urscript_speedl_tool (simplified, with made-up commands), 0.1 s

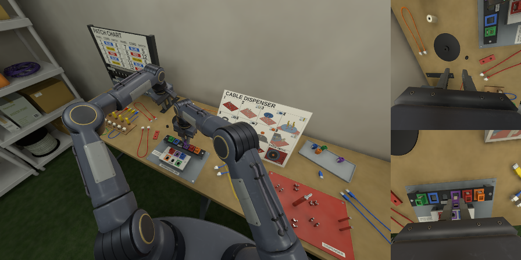R -50 611 489, 0 100 0, 88 0 -47, 16. L -155 494 649, 7 95 30, -67 27 -69, 30. Base. Camera 692, 0 73 68, 100 0 0

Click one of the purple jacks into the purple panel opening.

right: speedl(in_tool([0.001, -0.001, 0.016, 0.00, 0.00, 0.00]), a=5)
right: rq_move(254)
left: speedl(in_tool([-0.081, -0.052, -0.039, 0.17, -0.14, 1.28]), a=5)
left: rq_move(185)
set_base([0.000, 0.000, 0.00])
